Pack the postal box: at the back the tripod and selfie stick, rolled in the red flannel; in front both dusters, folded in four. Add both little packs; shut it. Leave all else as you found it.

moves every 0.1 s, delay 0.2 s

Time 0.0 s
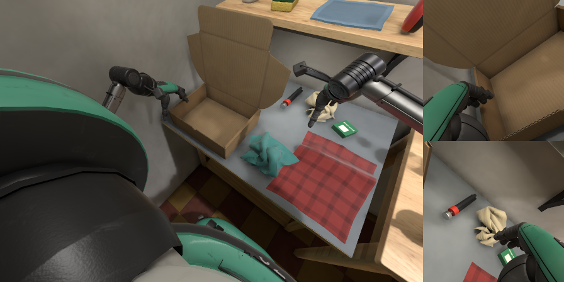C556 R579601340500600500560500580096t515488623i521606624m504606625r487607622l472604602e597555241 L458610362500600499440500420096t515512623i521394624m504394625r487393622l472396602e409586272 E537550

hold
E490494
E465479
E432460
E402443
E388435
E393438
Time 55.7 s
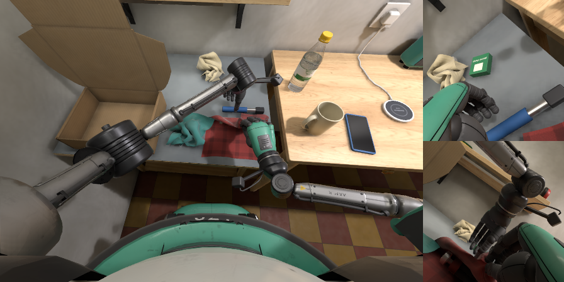C563 R530615320485569571486428568000t515545624i521556624m504551626r487548621l473550610e617568246 L526624352499599488496488401040t515481624i521426625m504425625r488425622l473423609e455577284 E500555

L500505500502500499500
L500505500502500500500
L500506499
L500506499501500500500
L500505500
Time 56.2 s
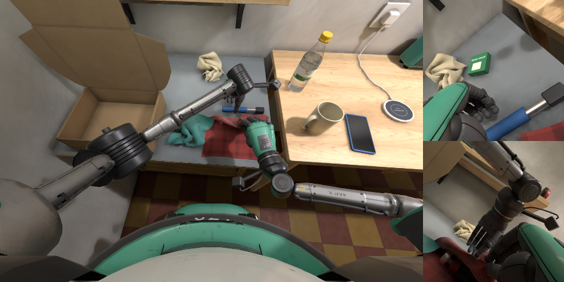C563 R530615320485569571486428568000t515545624i521556624m504551626r487548621l473550610e617568246 L527627352500600491496491400040t515481624i521426625m504425625r488425622l473423609e455578283 E500555

L500505500
L500506500
L500506500
L500504500
L500503500
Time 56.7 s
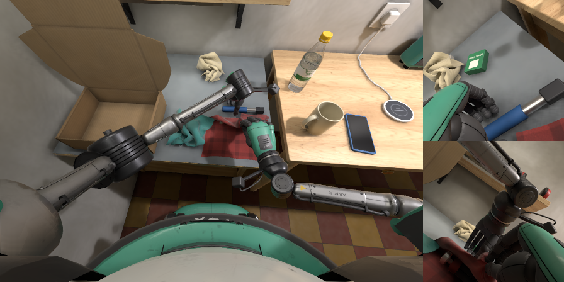C563 R530615320485569571486428568000t515545624i521556624m504551626r487548621l473550610e617568246 L527630352500600492496492400040t515481624i521426625m504425625r488425622l473423609e455579282 E500555

hold
L500500500i500499500
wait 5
Li500498500
Lt500499500i500499500r500501500
L500500499t500495500i500504500m500504500r500505500l500505500
hold
Lt500495500m500504500r500505500l500505500
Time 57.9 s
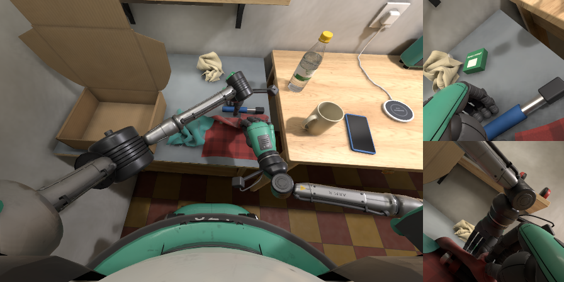C563 R530615320485569571486428568000t515545624i521556624m504551626r487548621l473550610e617568246 L527632352500600492496492400040t515481624i521426625m504425625r488425622l473423609e455579282 E500555

Lt500495500i500505500m500504500r500505500l500505500
Lt500496500m500504500r500505500l500505500
Lt500496500i500505500m500504500r500505500l500505500
Lt500495500i500505500m500504500r500505500l500505500
Lt500495500i500505500m500504500r500505500l500505500
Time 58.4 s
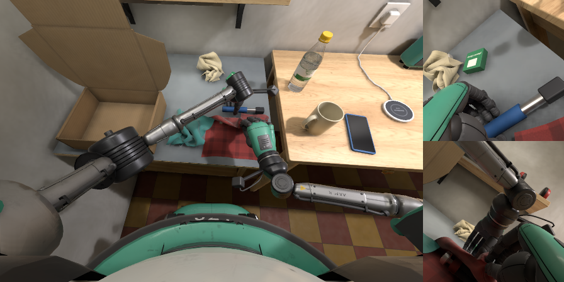C563 R530615320485569571486428568000t515545624i521556624m504551626r487548621l473550610e617568246 L527632352500600492496492400027t515473625i521432625m504431625r488433622l472431609e455580282 E500555

Lt500501500i500505500m500504500r500500499l500505500
Li500499500m500505500r500500499l500505500
Lt501492498i500503499m500500499r500502499l500502500
Lt501482495i500506498m500501499r500501500
Lt502475492i500511496m500503498r500501500
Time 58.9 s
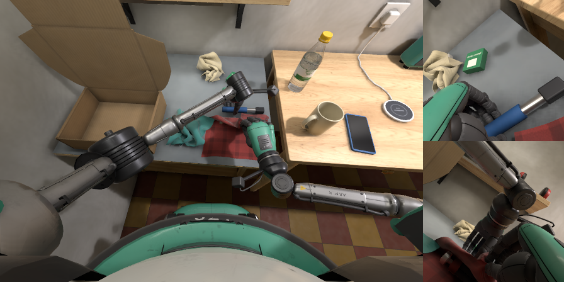C563 R530615320485569571486428568000t515545624i521556624m504551626r487548621l473550610e617568246 L527632352500600492496492400022t515474625i521437626m504437625r488436621l472439609e455580282 E500555

Lt502476492i499512496m500505498r500503499
Lt502478493i499513496
Lm500506498
Lt501479493
hold
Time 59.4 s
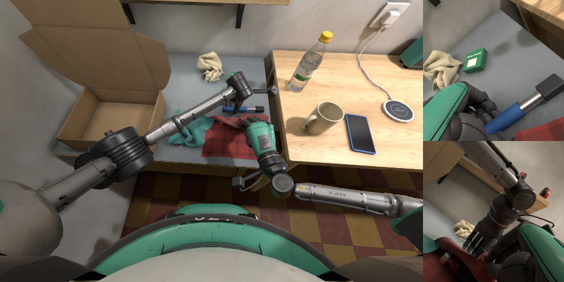C563 R530615320485569571486428568000t515545624i521556624m504551626r487548621l473550610e617568246 L527632352500600492496492400019t515470624i521436625m504436625r487436621l472439609e455580282 E500555

hold
L499496501
L499492501
L499489502
L499487502
L498486501
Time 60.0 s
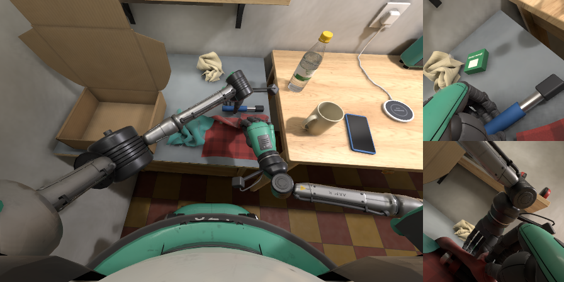C563 R530615320485569571486428568000t515545624i521556624m504551626r487548621l473550610e617568245 L526630352500600492496492400019t515470624i521436626m504436625r487437621l472439609e455579282 E500555

L497486500
L495485500
L492484500499501500500
L488484499499502500500
L485484498500503500500
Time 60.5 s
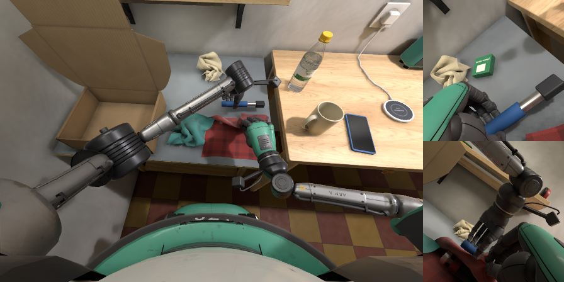C563 R530615320485569571486428568000t515545624i521556624m504551626r487548621l473550610e617568245 L525623353500600492496492400019t515470624i521436626m504436625r487437621l472439609e453578283 E500555

L480483497
L477482496500502500500t500479493r501503499
L474481496500503500500
L471480496
L478485497499502500500
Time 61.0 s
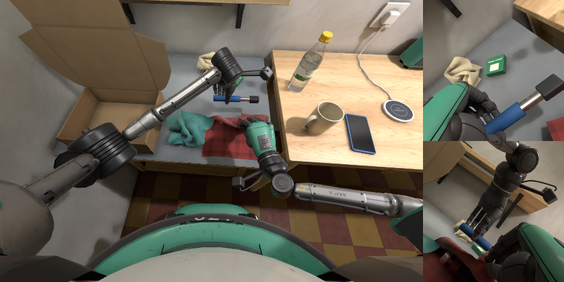C563 R530615320485569571486428568000t515545624i521556624m504551626r487548621l473550610e617568245 L516614352500600492492492401019t515470624i521436626m504436625r487437621l472439609e444579283 E500555

L490493498e490497501
Le497497502
hold
hold
R499498500499500500500 L494497498t499480493
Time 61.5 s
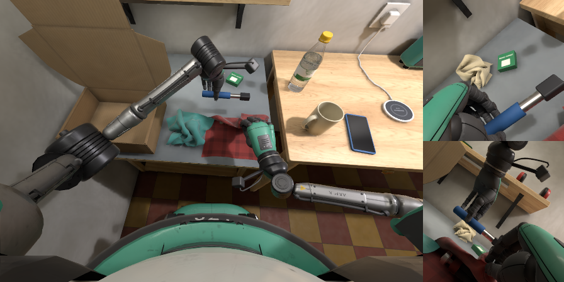C563 R530615320485569571485428568000t515545624i521556624m504551626r487548621l473550610e617568246 L507609350499600491489491401019t515470624i521436626m504436625r488437621l472439609e436578283 E500555

R499496501497501499500 L486494495500501500500
R499494502496501499500 L480493493500503500500
R498493503495501499500 L478493492500503500500
R498493503495501499500 L479493492500503500500
R499492504495501499500 L480493493500503500500
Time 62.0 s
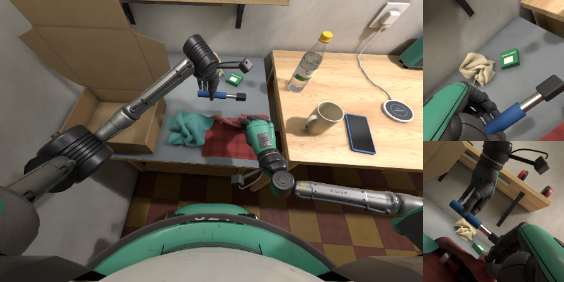C563 R529614320486572568486430570000t515545624i521556624m504551626r487548621l473550610e617568246 L502607349499600491487491401019t515470624i521436626m504436625r488437621l472439609e431579281 E500555

R499492505496501499500 L480494493500503501500
R499492506496501499500 L479494493500503501500
R498492506495502499500 L479494494500503500500
R498491507495502499500 L480495494499503500500
R498490509494502499500 L479497493499503500500
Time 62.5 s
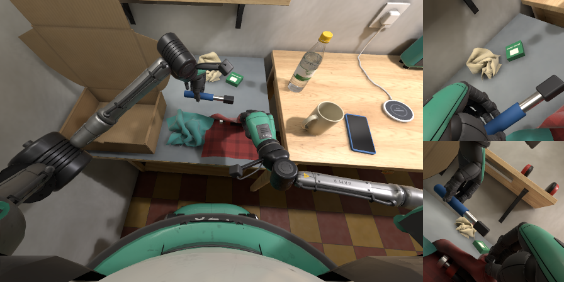C563 R529611323489578562486437576000t515545624i521556624m504551626r487548621l473550610e617566248 L491604345498600492482492402019t515470624i521436626m504436625r488437621l472439609e421578277 E500555

R499489512492502499500 L478497493500504500500
R498488515490503499500 L477497493500504500500
R498487518489503498500 L477497493500505500500e477492489
R499489520489503498500 L480497494500505500500
R499491521489503499500t503525487 L484498495499504500500
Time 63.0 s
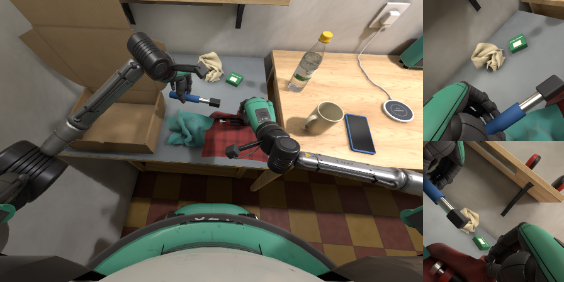C563 R528606328492586551488449585000t515546624i521556624m504551626r487548621l473550610e615566254 L479602341497600492475492403019t515470624i521436626m504436625r488437621l472439609e410577271 E500555

R499494521490503499500 L491499497499503500500
R500497521492504499500e489498519 L495499499
R500499521494505500500e489499518
R500499521494505500500
R501500522494505500500
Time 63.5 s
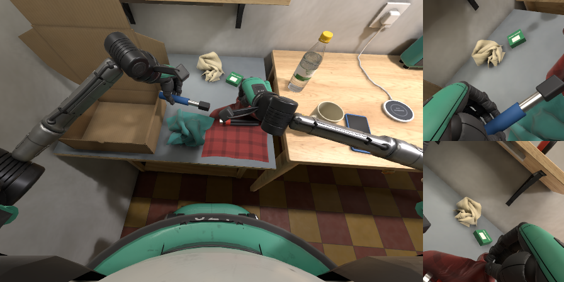C563 R528602339497594534493466594000t515546623i521557624m504551626r487548621l473550610e610565264 L472601339497600492469491405019t515470624i521436626m504436625r488437621l472439609e403574267 E500555

R501500523494505500500
R501500517496503499500
hold
R501500501500500500500 Lt498480494i500514495m501506498r500503499
hold
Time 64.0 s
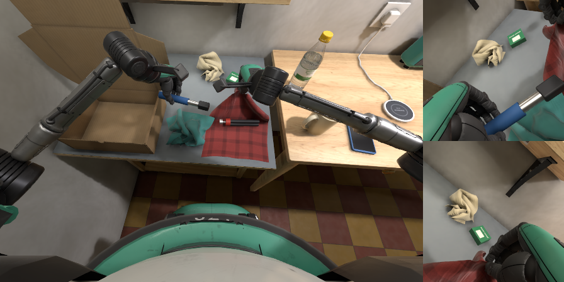C563 R528602349500597524500476597000t515547623i521557625m504551626r487548621l473550610e604565272 L472601339497600492469491405019t515470624i521436626m504436625r488437621l472439609e403574267 E500555

hold
R499499500
hold
L499499500t501479493i499512496m500505498
hold
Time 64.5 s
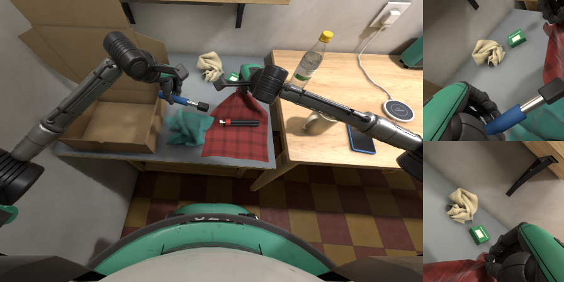C563 R528603350500597524500476597000t516547623i521558625m504549626r487548621l473550610e604565272 L472601339497600492469491405019t514471625i521437625m504436625r488436621l472439609e403574267 E500555

hold
hold
hold
hold
hold
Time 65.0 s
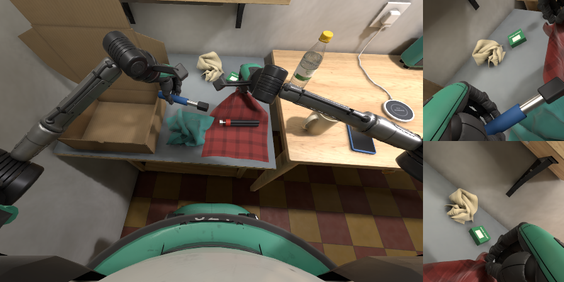C563 R528602350500597524500476597000t516547623i521558625m504549626r487548621l473550610e604565272 L472601339497600492469491405019t514471625i521437625m504436625r488436621l472439609e403574267 E500555

hold
hold
hold
hold
hold
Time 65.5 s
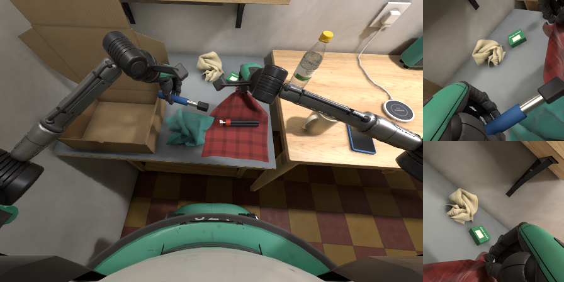C563 R528602350500597524500476597000t516547623i521558625m504549626r487548621l473550610e604565272 L472601339497600492469491405019t514471625i521437625m504436625r488436621l472439609e403574267 E500555

hold
hold
hold
R501502508499501500500
R501504516497502500500
R501505519497503500500 L500500500
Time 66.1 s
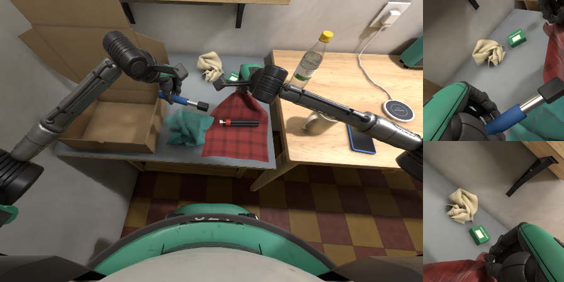C563 R528602350500597524500476597000t516547623i521558625m504549626r487548621l473550610e604565272 L472601339497600492469491405019t514471625i521437625m504436625r488436621l472439609e403574267 E500555

R500506517497503500500 Lt502479493
R501507516497502500500
R501507515498502501500
R501508514498502501500
R501510514497502500500e491499508
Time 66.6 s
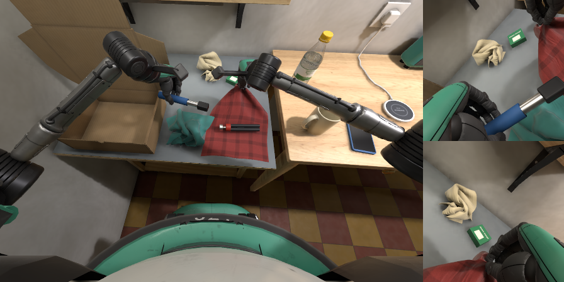C563 R529606358501598518504482598000t516547623i521558625m504549626r487548621l473550610e598566276 L472601339497600492469491405019t515470625i521437625m504436625r488437621l472439609e403574267 E500555

R500512513497502500500e491499508
R500513512497502500500e490501506
R500514511497501500500
R501513510498501500500
R501509505499501500500
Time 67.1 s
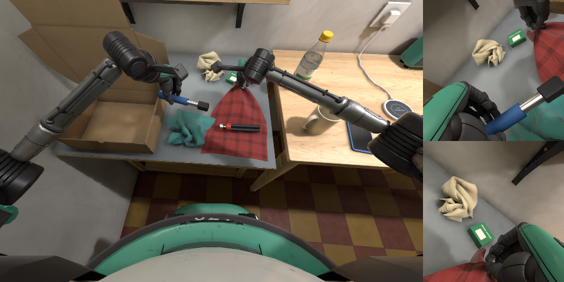C563 R529612366501599513508487599000t515547623i521558625m504550626r487548621l473550610e593566280 L472601339497600492469491405019t515470625i521437625m504436625r488437621l472439609e403574267 E500555

hold
hold
hold
hold
hold
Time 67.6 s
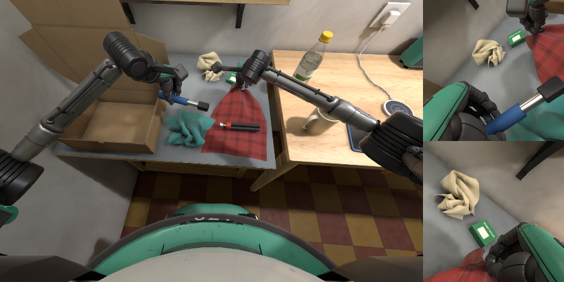C563 R529616368501599511509489599000t515547623i521557625m504550626r487548621l473550610e591567281 L472601339497600492469491405019t515470625i521437625m504436625r488437621l472439609e403574267 E500555

R499499500
hold
hold
hold
hold
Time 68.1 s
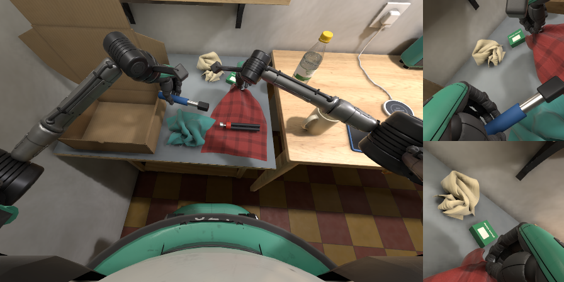C563 R529616368501599511509489599000t515547623i521557625m504550626r487548621l473550610e591567281 L472601339497600492469491405019t515470625i521437625m504436625r488437621l472439609e403574267 E500555

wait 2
R500504501499500500500
R500509502498500501500
R500512503497500501500
R501512503
R501512502498500500500
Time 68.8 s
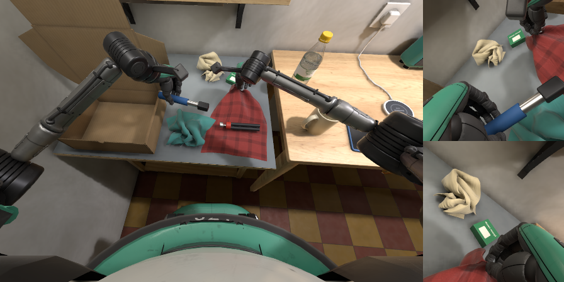C563 R529618369500600509509491599000t515547623i521557625m504550626r487548621l473550610e590568281 L472601339497600492469491405019t515470625i521437625m504436625r488437621l472439609e403574267 E500555

R500513502497500500500
R500513502497500500500
R500514502497500500500
R500515501497500500500
R500515501497500501500
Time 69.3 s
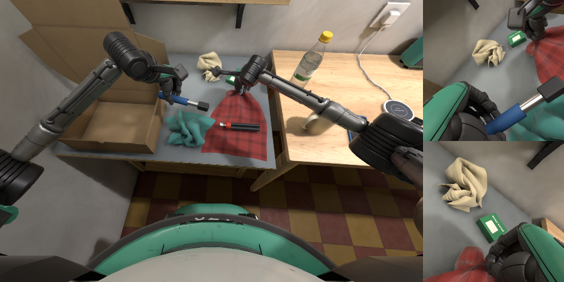C563 R529625370500600504509496599000t515547623i521557625m504550626r487548621l473550610e587569282 L472601339497600492469491405019t515470625i521437625m504436625r488437621l472439609e403574267 E500555

R500509500
R500503500
hold
hold
hold
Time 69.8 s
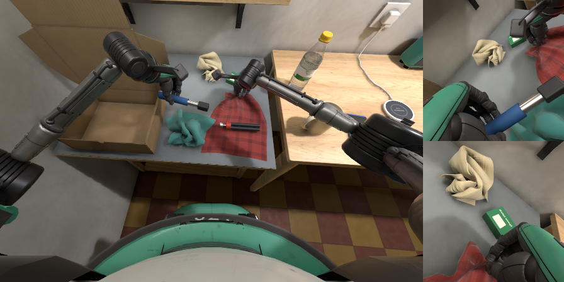C563 R529630371499600500509500600000t515547623i521557625m504550626r487548621l473550610e585571282 L472601339497600492469491405019t515470625i521437625m504436625r488437621l472439609e403574267 E500555

hold
hold
R501501499
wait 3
Rt503519490i499489496m500494496r500502501l499502500
Rt501503497i500498499m500504499r500509501l499508500
Rt500484501i500508500m500516499r500518501l499516500
Rt500478502i500511501m500515501l500516500
Rt500475502i500512501m500514500r500510499
Rt500487501i500506501m500509501r500508499l501508500
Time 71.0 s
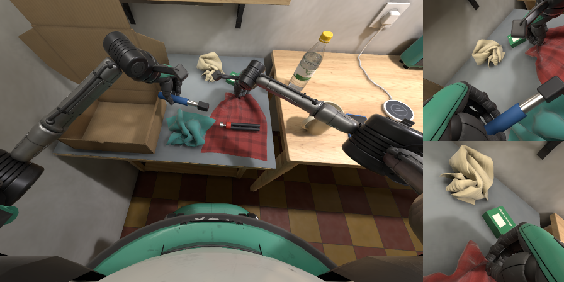C563 R529631370499600500509500600000t515546622i521559625m504553624r487556622l472558610e585571282 L472601339497600492469491405019t515470625i521437625m504436625r488437621l472439609e403574267 E500555

Rt500496500m500505500r500505500
Rr500503500
hold
hold
hold
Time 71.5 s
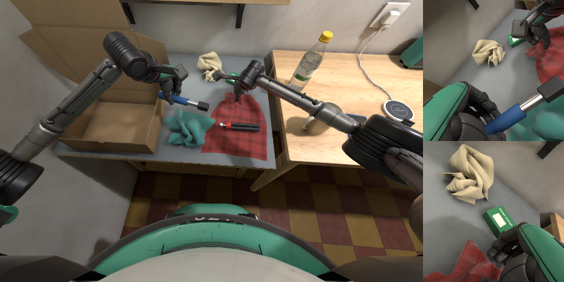C563 R529631370499600500509500600030t515524624i521570626m504569625r487570621l473572610e585571282 L472601339497600492469491405019t515470625i521437625m504436625r488437621l472439609e403574267 E500555

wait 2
R500491499501500499500
R500482498e507493502
R501478498502500500500e508491502
R501479498502500500500
R500479499502500499500
R501482499502500499500
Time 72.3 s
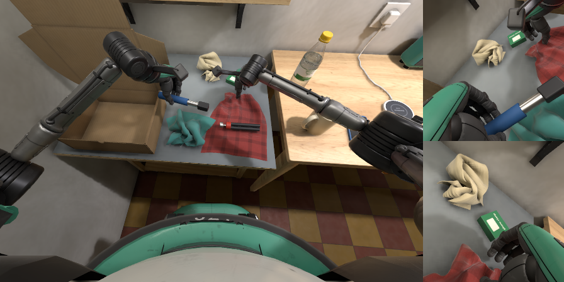C563 R529624370500600502509498600030t515524624i521570626m504569625r487570621l473572610e587569283 L472601339497600492469491405019t515470625i521437625m504436625r488437621l472439609e403574267 E500555

R500488499
hold
hold
hold
R502497485504498500500t500505500i500494500m500495500r500496500l500495500
R504494470508497500500 L501499500
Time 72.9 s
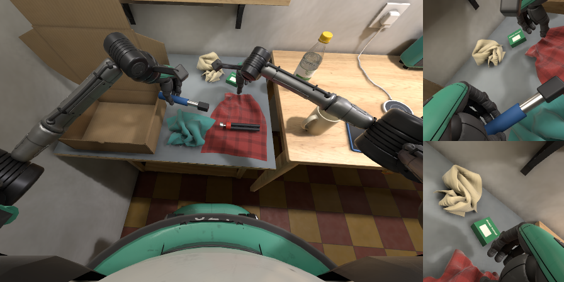C563 R529618369501600505509495599030t515524624i521570626m504569625r487570621l473572610e589567283 L472602339497600492469491405019t515470625i521437625m504436625r488437621l472439609e403574267 E500555

R505495463510497500500i500494500m500495500r500496500
R504496463510497500500t500504500i500493500m500495500r500496500l500494500e526502477 L502499499
R503498464510497499500t499504500i500494500m500495500r500496500l500494500e523500478 L502500500500499499500
R502499466510497499500i500493500m500495500r500496500l500494500e520501478 L502501501
R501499467510497500500t500504500m500495500r500496500l500495500e517501477 L503500501
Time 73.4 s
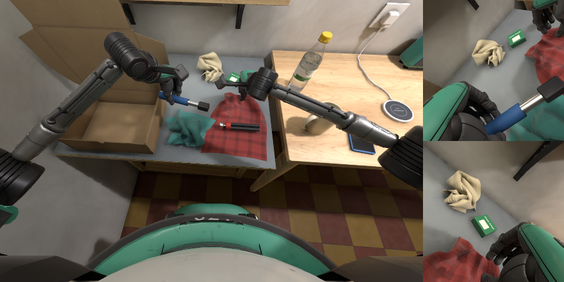C563 R531615356501598518505482598019t516529624i521563626m504564625r487565621l472566610e600568273 L472601339497600492469491405019t515470625i521437625m504436625r488437621l472439609e403574268 E500555

R501501467510497500500t500504500m500496500r500496500e515501478 L504501501
R501502466510498500500t500504500r500496500 L508500502501498500500
R500504466510500500500t500501500r500497500 L513502504500496500500
R500506465510500500500t500505498i500497498m500498499r500498500 L520503507500496500500
R500508465510500500500t500502500i500500499m500499500 L527506508499496500500
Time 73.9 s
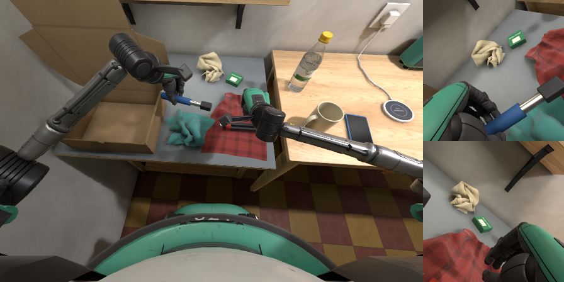C563 R532615339500593537500463593006t515535624i521556626m504557625r487559621l472559610e609569261 L475602340498600492471491405019t515470625i521437625m504436625r488437621l472439609e405575268 E500555

R499509467510500500500i500501500 L532507509499496500500
R499510471510500500500m500501500e501506486 L534507509500496500500
R499510477510500500500 L534507508500496500500
R500508484510500500500 L532508507500496500500
R499507490506501500500 L530510506500496500500
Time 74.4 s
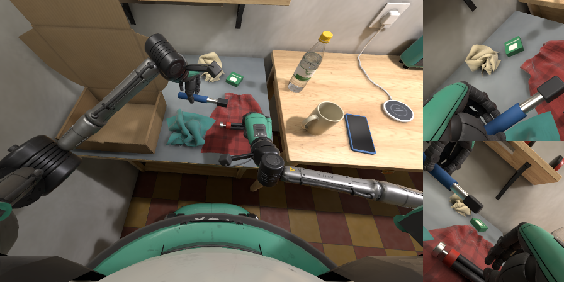C563 R531619322500584554500446584003t515538624i521556625m504555625r488557621l472559610e612572251 L489605344498599490478490403019t515470625i521437625m504436625r488437621l472439609e419578276 E500555

R499505494502502500500 L528511505500497500500
R499504497 L527513504501497500500
R499504498500502499500 L526515503501497500500
R499504498 L526517503501497499500
R499504498500502500500 L527518502500497499500
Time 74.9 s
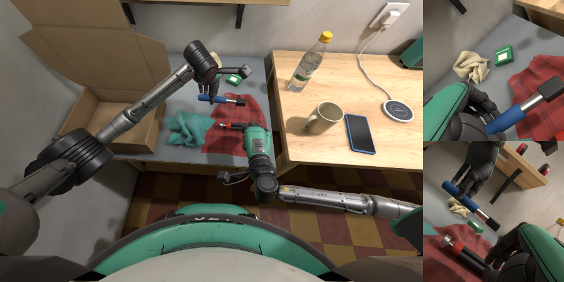C563 R531622317501579562502438579003t515538624i521556625m504556625r488557621l472559610e611575248 L505611347498599490485489402019t515470625i521437625m504436625r488437621l472439609e434580280 E500555

R499503499 L527520502500497500500
R500502499500502500500 L525519501
R500501499 L515511501501499500500
L505503500
R499500500
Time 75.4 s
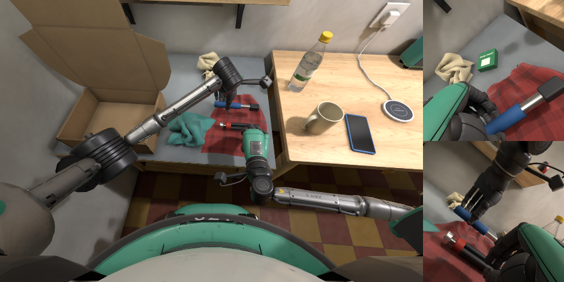C563 R531624317503579562504438579003t515538624i521556625m504556625r488557621l472559610e609577247 L519622349499599489490489401019t515470625i521437625m504436625r488437621l472439609e447581281 E500555

hold
hold
hold
L500501500
L500503500e498499502
L500505500
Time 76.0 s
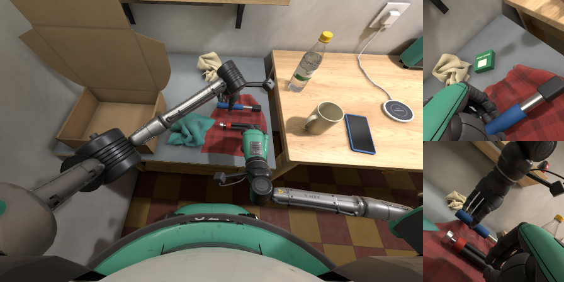C563 R531624317504579562504438579003t515538624i521556625m504556625r488557621l472559610e608578247 L521622349499600490490490401019t515470625i521437625m504436625r488437621l472439609e448581281 E500555

L500505500
L500505499499499499500
L500505499
L500505500
L500505500
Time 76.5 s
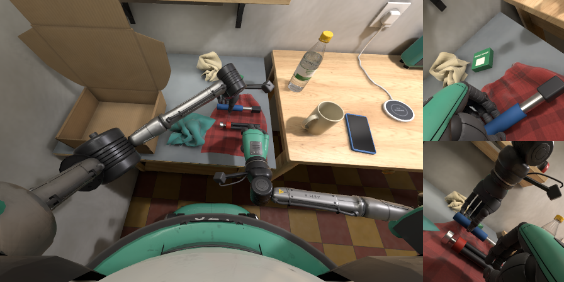C563 R531624316504579562504438579003t515538624i521556625m504556625r488557621l472559610e608578247 L521625349499599490491490401019t515470625i521437625m504436625r488437621l472439609e448581281 E500555

L500505499
L500506499
L499506500
L500505500
L500504500
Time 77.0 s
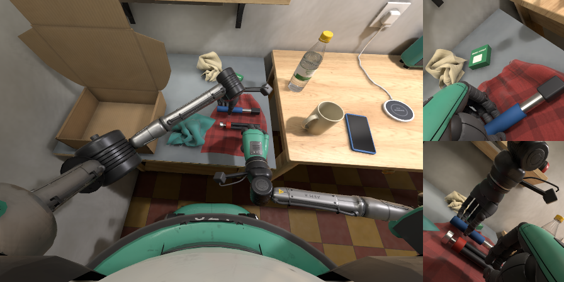C563 R531624316504579562504438579003t515538624i521556625m504556625r488557621l472559610e608578247 L521628348500599489491489401019t515470625i521437625m504436625r488437621l472439609e448582280 E500555

L500504500t502477492r500501500
L500503500
L500502499
L500501499
L500501500
